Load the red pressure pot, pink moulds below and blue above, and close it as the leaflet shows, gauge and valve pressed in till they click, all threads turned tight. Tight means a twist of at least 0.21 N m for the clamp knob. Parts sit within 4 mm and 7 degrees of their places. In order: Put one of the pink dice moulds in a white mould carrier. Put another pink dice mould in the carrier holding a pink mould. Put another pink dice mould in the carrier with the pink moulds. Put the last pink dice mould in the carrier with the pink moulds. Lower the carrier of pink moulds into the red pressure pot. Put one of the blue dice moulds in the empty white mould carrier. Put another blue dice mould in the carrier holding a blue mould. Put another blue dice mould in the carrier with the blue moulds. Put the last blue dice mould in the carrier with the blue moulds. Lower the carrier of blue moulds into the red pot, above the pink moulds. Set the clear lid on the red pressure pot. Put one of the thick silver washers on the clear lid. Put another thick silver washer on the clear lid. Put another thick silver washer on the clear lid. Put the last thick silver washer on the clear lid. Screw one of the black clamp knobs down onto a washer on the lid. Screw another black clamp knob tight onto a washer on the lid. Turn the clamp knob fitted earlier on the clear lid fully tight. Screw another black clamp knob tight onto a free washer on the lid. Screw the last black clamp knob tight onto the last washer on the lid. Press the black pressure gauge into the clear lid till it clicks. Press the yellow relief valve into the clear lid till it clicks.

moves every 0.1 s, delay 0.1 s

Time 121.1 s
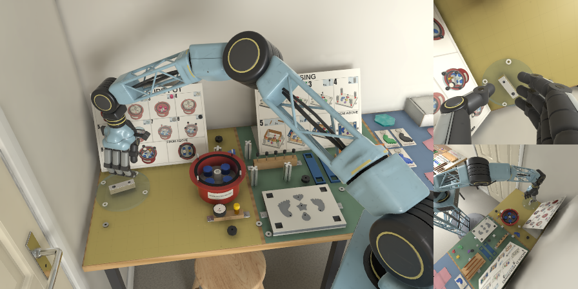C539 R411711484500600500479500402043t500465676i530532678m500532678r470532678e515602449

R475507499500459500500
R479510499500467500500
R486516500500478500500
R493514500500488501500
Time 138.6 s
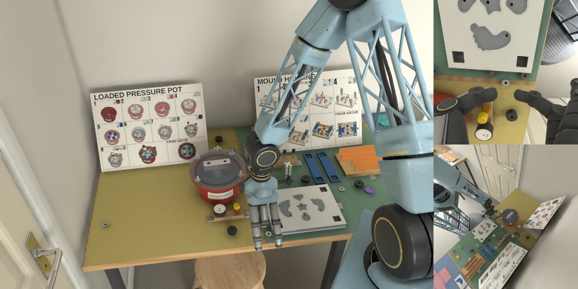C539 R520736443500600500514500401029t500472658i530625657m500525660r470625657e565560445

R500523499e480516509
R500520500e483514508
R500512501e490508504
Re496502501
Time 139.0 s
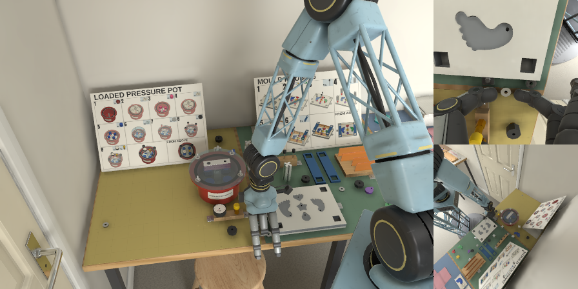C539 R520744443500600500514500401029t500473657i530624657m500525659r470625657e559565448

hold
hold
Rt500504501m500498501
Rt500506501m500496501
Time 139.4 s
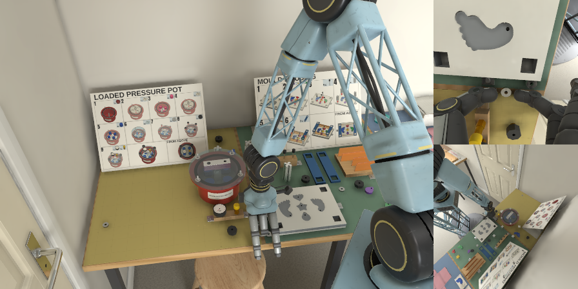C539 R520744443500600500514500401029t500473657i530625657m500525659r470625657e558565448

hold
Rm500496501
Rm500496501
Rt500502501m500496501
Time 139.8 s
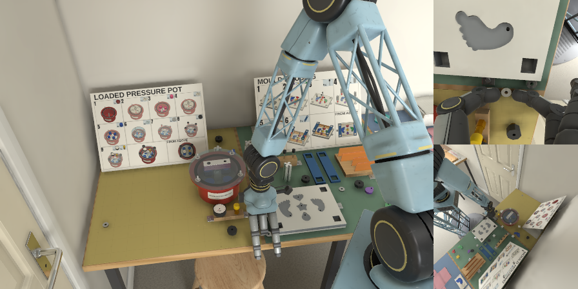C539 R520744443500600500514500401019t500478657i530625657m500521659r470625657e558565448

Rm500496501
Rt500503501m500496501
Rt500503500m500496500
Rt500504500m500495500
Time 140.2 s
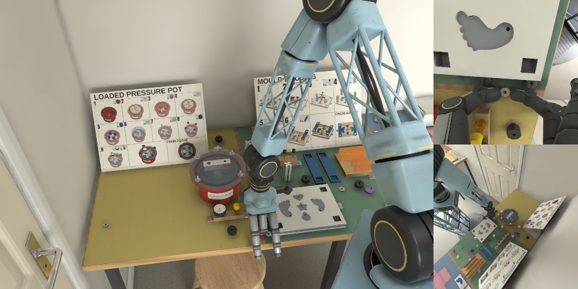C539 R520743443500600500514500401014t500480658i530625657m500517660r470625657e558565448

Rt500499500m500499500
Rt500501499i500496504m500497498r500497502
Ri500493506m500496498r500493506
Rt500502500i500493506r500493506
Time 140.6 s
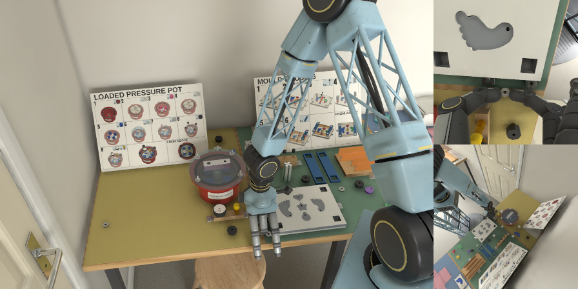C539 R520744443500600500514500401012t500480657i530622660m500516659r470622660e558565448

Rt500502500i500492506r500492506
Ri500492506r500492506
Ri500492506r500492506
R500499499i500492505r500492505
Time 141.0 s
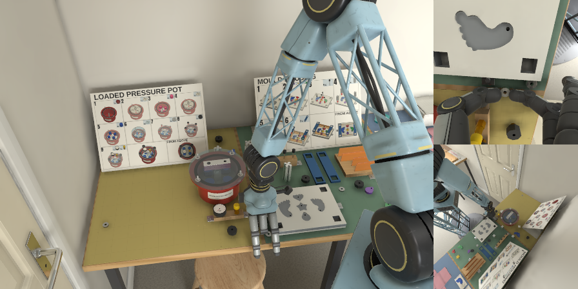C539 R520744443500600500514500401012t500480657i530613666m500516659r470613666e558565448

R500495499i500492505
R500491500
R501488500t500503499i500494504m500496499r500495503
R501487500r500494503
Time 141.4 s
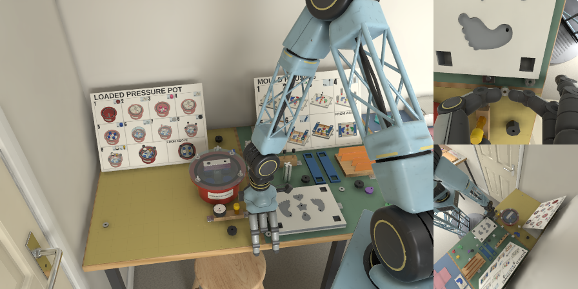C539 R520741443500600500514500401011t500480657i530604672m500515659r470606671e560563446

R500486500
R497480503500503500500i500499500
R491470508500508500500t500503499i500501499
R483461516500514500500i500500499
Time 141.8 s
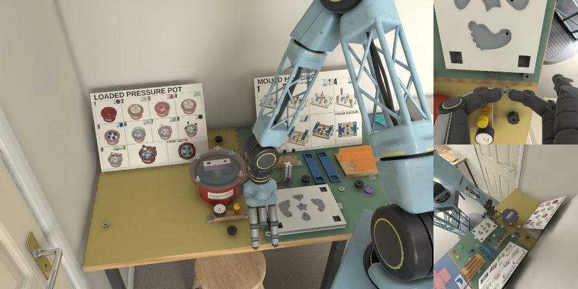C539 R519732445500600500509500400011t500480658i530601673m500515660r470600674e567557442

R475455524500519499500i500499500e526485489
R467454532500523500500
R462457537499524500500
R458465542499523500500
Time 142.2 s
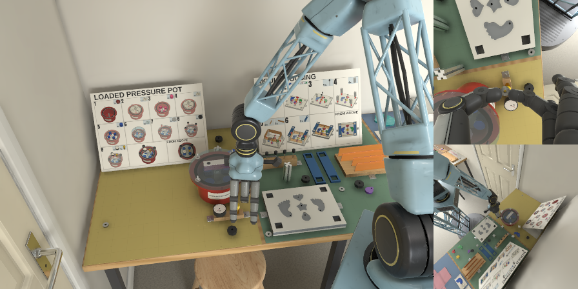C539 R509715455500600501482501402011t500481658i530601673m500515660r470600674e574552439

R455474546500522500500
R453484549501521500500
R452491550501519500500e475523519
R454497550501517500500
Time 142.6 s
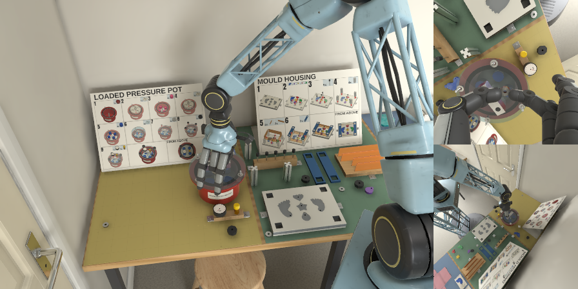C539 R490705474501600500453500412011t500481658i530601673m500515660r470600674e569555441

R456500548501515501500
R462501541501512501500
R471500531501509500500
R483500520501506500500
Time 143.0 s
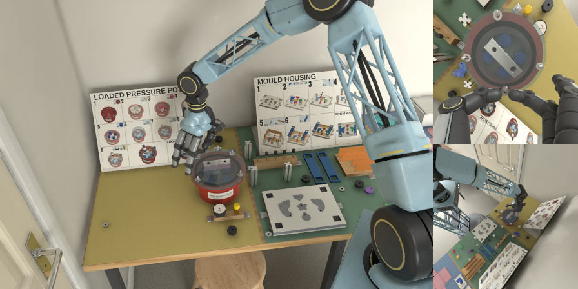C539 R472705494501600499435500424011t500481658i530601673m500515660r470600674e556569451

R492500508
hold
hold
hold
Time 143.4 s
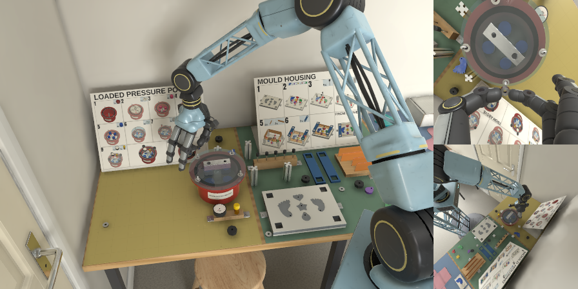C539 R470705496500600500433500425011t500481658i530601673m500515660r470600674e555570451

R499504500
R498507500
R499510500
R500510500
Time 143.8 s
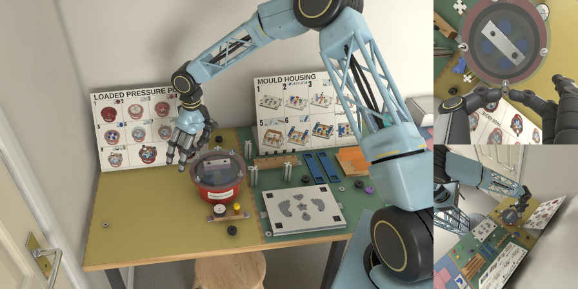C539 R470707496500600500433500425011t500481658i530601673m500515660r470600674e554571452

R500509500
R499507500
R499508500
R500509499
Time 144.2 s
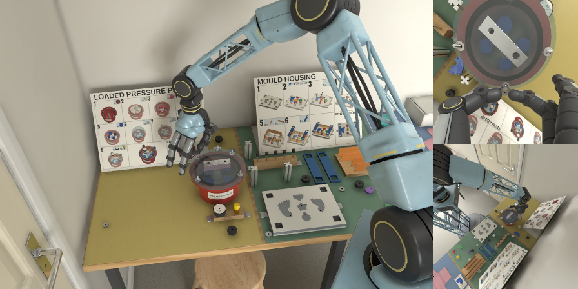C539 R470710496500600500433500425011t500481658i530601673m500515660r470600674e553573453

R500510499
R500509500
hold
R501502500
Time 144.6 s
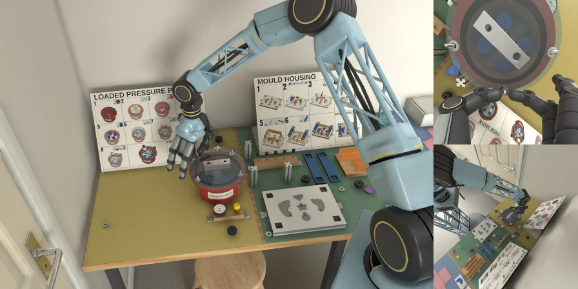C539 R469714496500600500433500425011t500481658i530601673m500515660r470600674e552575454

R501500500
hold
Rm500497499
Rt500501500m500499500
Rt500499500m500501500
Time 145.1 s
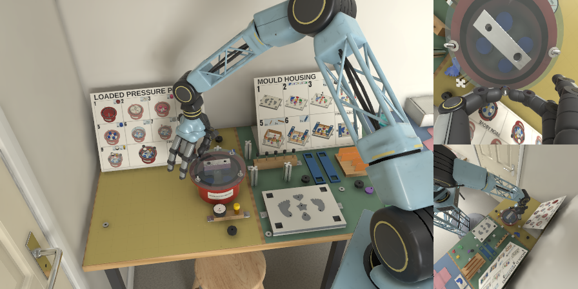C539 R470714496500600500433500425011t500481658i530601673m500515660r470600674e552575454

hold
Rt500498500m500501500
Rt500496500i500510494m500505500r500510494
Rt500493500i500517490m500508500r500515491
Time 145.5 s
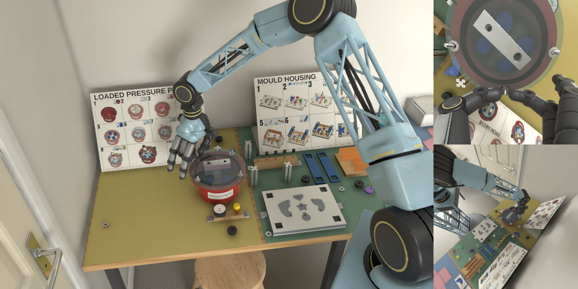C539 R470714496500600500433500425013t500479658i530601673m500516660r470600673e552575454

Rt500493500i500519488m500509500r500516490
Ri500513490r500513491
Ri500507494r500510492
Rt500499500i500505496r500507494
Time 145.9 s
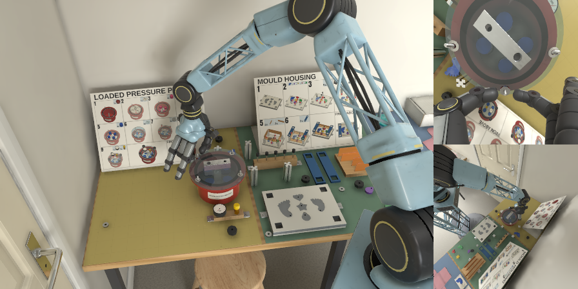C539 R470714496500600500433500425028t500473658i530620661m500524660r470617663e552575454

Ri500505496
Ri500504496
R500499500r500501499
R500497500i500502498
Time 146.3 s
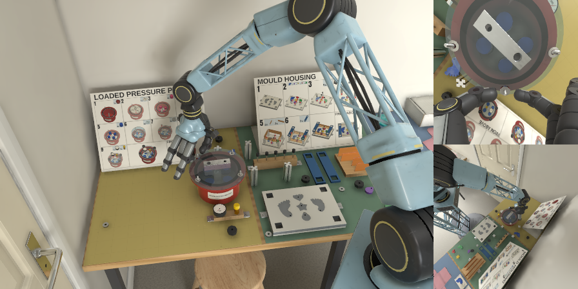C539 R470714496500600500433500425030t500472658i530623659m500526660r470624657e552575454

R500485500i500503497e506493497
R496474497e507488493
R480478486501495501500i500504496e496490491
R462492473502489502500e482498492
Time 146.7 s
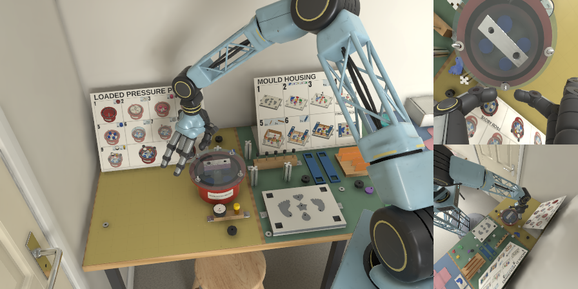C539 R469707495500600500434500425030t500472658i530621660m500525660r470624657e553572451

R450504465502485502500
R448508463502484503500
R447510463502484503500
R447511463502484504500
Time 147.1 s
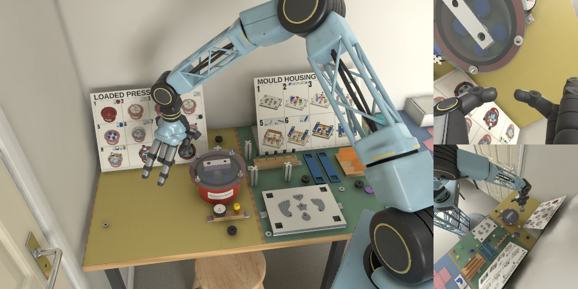C539 R448709481496600503451500413030t500472658i530621660m500526660r470624657e540575449

R446511463501484504500
R448511463501484504500e470520496
R447510463501484504500e469521495
R447511463501484504500e468523494
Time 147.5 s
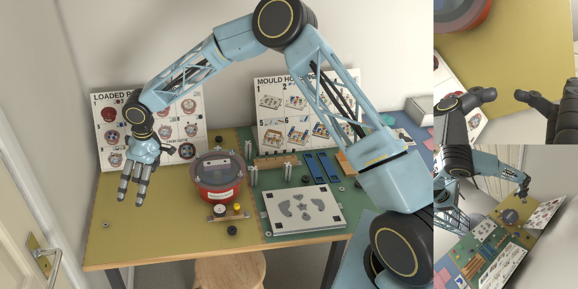C539 R428713468491600503470500405030t500472658i530621660m500526660r470624657e530581447

R447510463501484504500
R448512464500484504500
R452516467500486504500
R459521472500488504500
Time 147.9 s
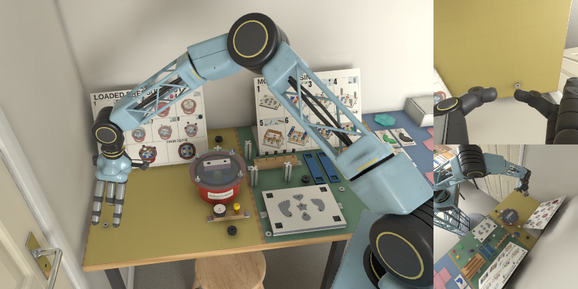C539 R403718451486599501496500400030t500472658i530621660m500526660r470624657e512594443

R474525482500492503500
R490524493
R499515500
R500505501
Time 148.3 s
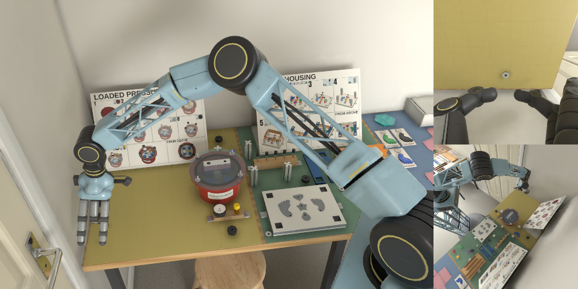C539 R394727445484599499505500400030t500472658i530621660m500526660r470624657e506602442

hold
hold
R501511501
R501522500
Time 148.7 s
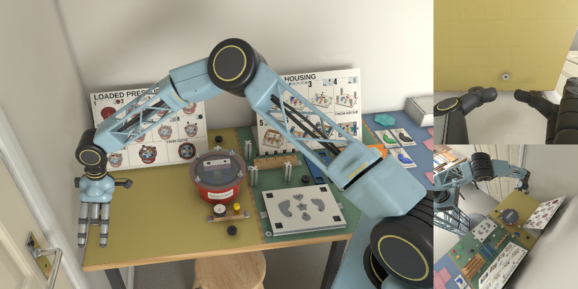C539 R393728445483599499505500400030t500472658i530621660m500526660r470624657e506602442

R501529500e495519504
R500527500
R501523500
R501520500
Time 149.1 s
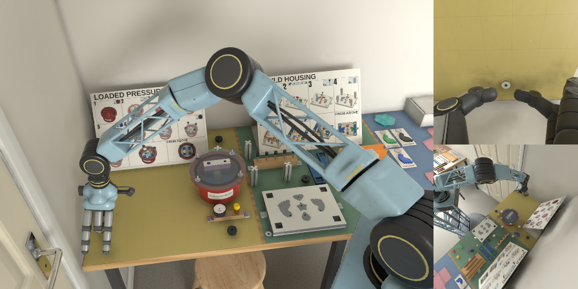C539 R394738445483599499505500400030t500472658i530621660m500526660r470624657e504609443

R500511500
Ri500505495
R500504499
Ri500505495
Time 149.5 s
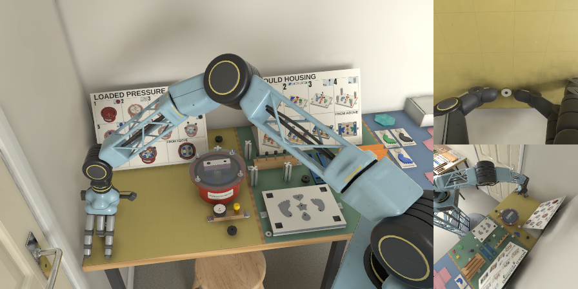C539 R394743445483599498505499400030t500472657i530624658m500526660r470624657e503612443

R500503499t500501501i500501499m500499501
Rt500504501m500496501
hold
Rt500504500m500496500
Rt500503500m500495500
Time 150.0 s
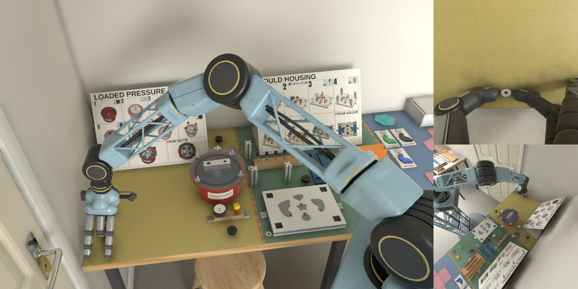C539 R394743445483599498505499400023t500476658i530624658m500522660r470624657e503612443

hold
Rt500503501m500496501
Rm500496501
Rt500503501m500496501
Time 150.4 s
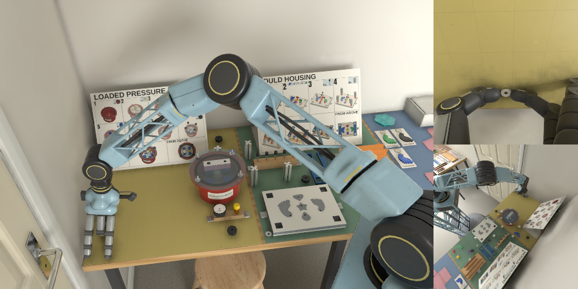C539 R394743445483599498505499400016t500478657i530624658m500518660r470624657e503612443

Rt500503500m500495500
Rt500500501m500499500
Rt500500499i500499500m500498498r500499501
Rt500501499i500496504m500496498r500494505
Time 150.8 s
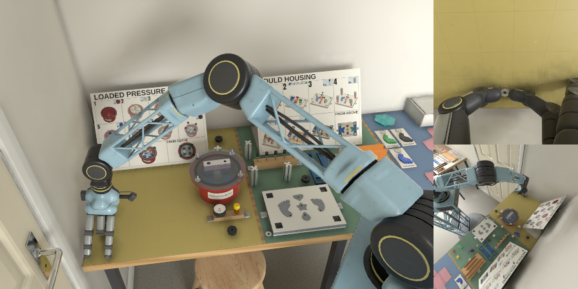C539 R394743445483599499505499400012t500480658i530624658m500515660r470624657e503612443

Ri500492506r500493506
Rt500503499i500491508m500496499r500492506
Ri500492507r500492506
Rr500492506
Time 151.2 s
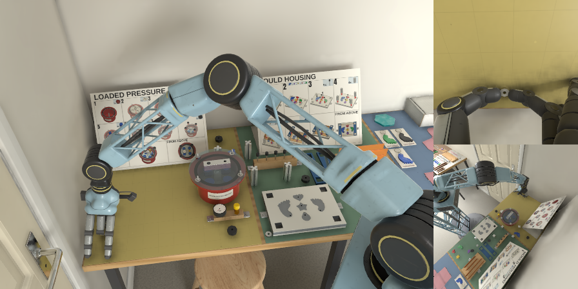C539 R394743445483599498505499400011t500479657i530623659m500514659r470617663e503612443

Ri500492507r500492505
R500499500i500489508r500492505
R500495500r500492505
R500491501t500503499i500492506m500495498r500493504
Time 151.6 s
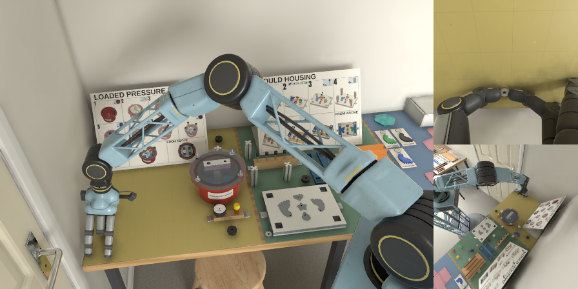C539 R394742445483599497505498400011t500480657i530619662m500514660r470607670e503612444

R500489501i500492506r500494503
R500488500i500492505m500496498r500497502
R500485500t500502499i500495503m500497499r500502499
R502477500i500498501r500505497
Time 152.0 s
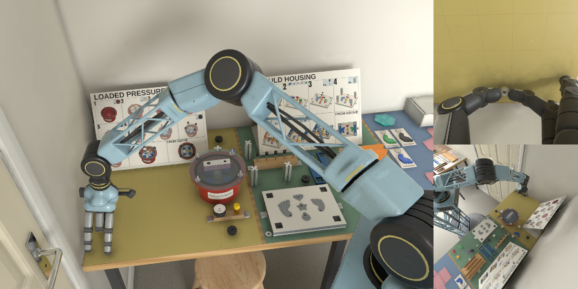C539 R394738445483599499505500400011t500480658i530610668m500514660r470601673e504609443

R506468502501502500500r500506496
R519459506500507500500i500501499r500506497
R534458511500513500500e531454502
R549466516500519500500i500502499r500503499e537451502
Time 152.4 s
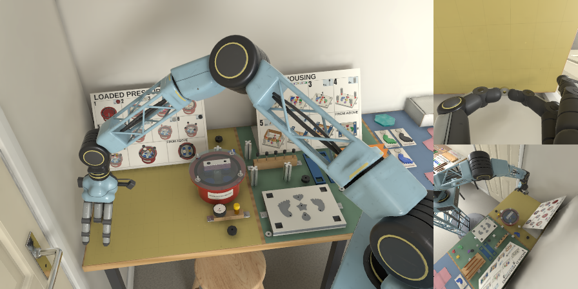C539 R397726446483598500501501400011t500480658i530608669m500514660r470607670e508598442

R558478518500522500500
R562485518499523500500
R563487519499524499500t500503499i500498501m500496498r500501499
R562487519499524499500i500497502
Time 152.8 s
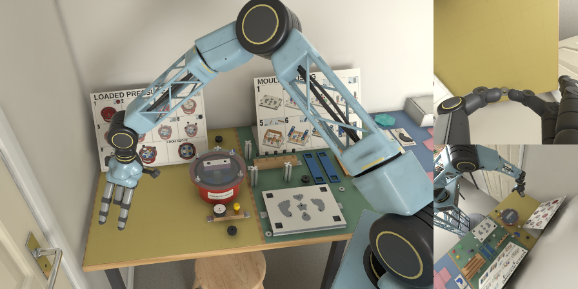C539 R423715453482598506467500406011t500480658i530610668m500514660r470610668e527573440

R561487518500524499500t500504499i500496502m500495498r500498501
R562487519500524499500i500495503r500495503
R562487519500523499500t500504498i500495503r500494504
R559488518500522499500i500495503r500494503
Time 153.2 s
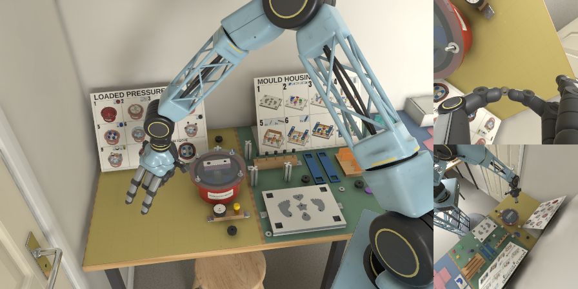C539 R446710460485598511440500420011t500480658i530606671m500514660r470609669e537561434

R554489516500521499500
R543491513499517499500
R530494509499512499500r500497502
R516498505500506499500
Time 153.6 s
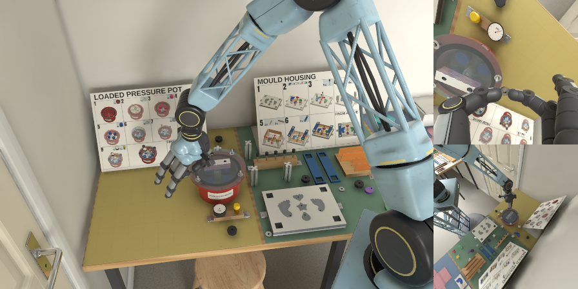C539 R468705467489598515419499441010t500480658i530601673m500514661r470603672e547550428

Rt500502499i500501499m500496498r500499500
R499500500i500504497r500504498
Ri500506496r500507496
Ri500507496r500507496
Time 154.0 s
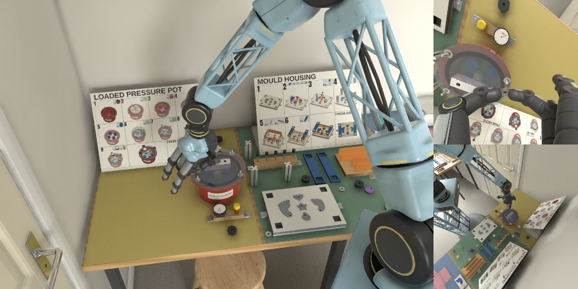C539 R472705468490598515416500446011t500480658i530603672m500514660r470603672e548549427

Rr500505497
R498501500e501503504
R496505500
R496508499i500502499r500501499
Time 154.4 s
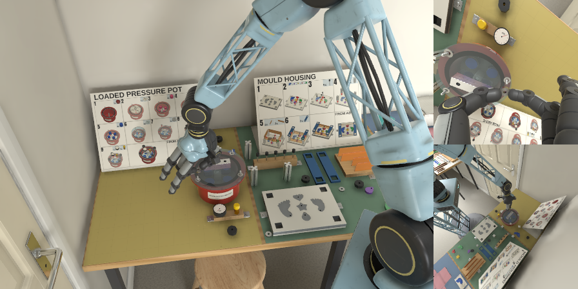C539 R472705468490598515416500446011t500480658i530609669m500514660r470609669e548550428

R497510499
R499510499
R501508500
R501507500
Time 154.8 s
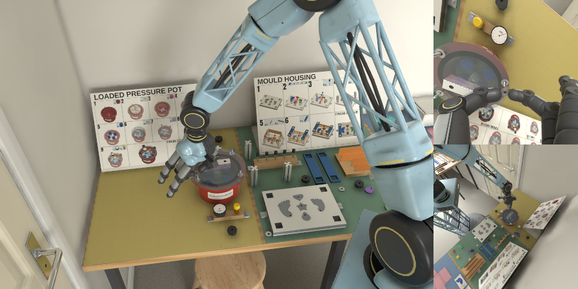C539 R471709468490598515416500445011t500480658i530611668m500514660r470610668e546552429

R500508500
R500510500
R500510500
R500507500
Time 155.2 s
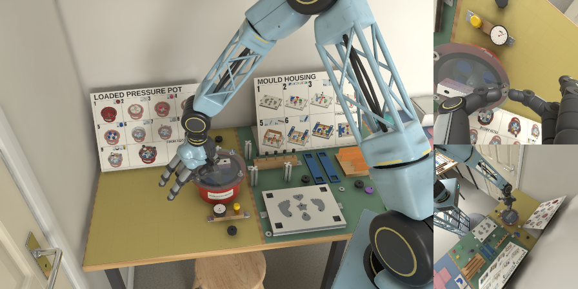C539 R471712468490598515416500446011t500480658i530611668m500514660r470610668e544553430

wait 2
R500500500
hold
Rt500501499m500498499
Rt500501500m500499500
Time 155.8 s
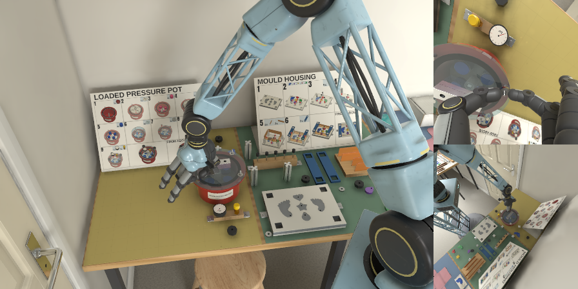C539 R471714468490598515416500445011t500480658i530611668m500514660r470610668e543554431

Rt500499500m500501500
hold
Rt500498500m500502500
Rt500496500i500505496m500505500r500505496
